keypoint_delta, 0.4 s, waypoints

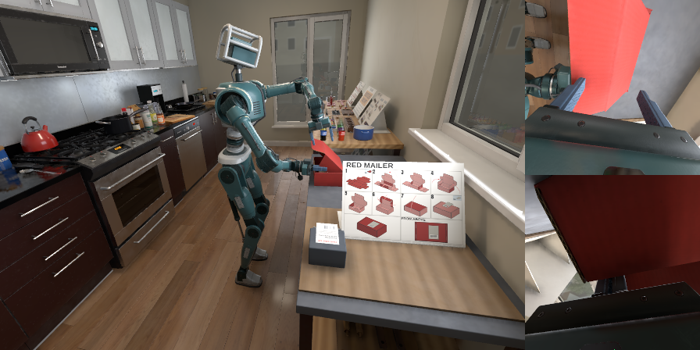R 310 549 1239, 97 4 -24, 24 -6 97, 3. L 310 415 1316, 24 97 -5, 94 -25 -22, 90. Base. Camera 648, -2 42 91, 100 6 0

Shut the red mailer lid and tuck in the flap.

R502497501497504493500504502 L505542500491508500480497502 B500500500
